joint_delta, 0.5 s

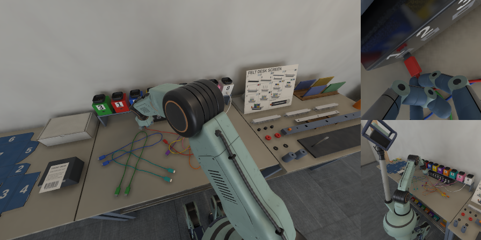R joints -28 37 82 -25 29 -157, 590 291 48, 41 8 -91, -83 -38 -40, 17, tips 0 28 102, -2 6 140, -15 -1 146. Torso joints 146. Base. Camera 58 192 644, 64 -16 -75, -24 -97 0

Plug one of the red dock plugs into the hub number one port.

R507517461518516475494t500500499i500492499m522499490 B500500500
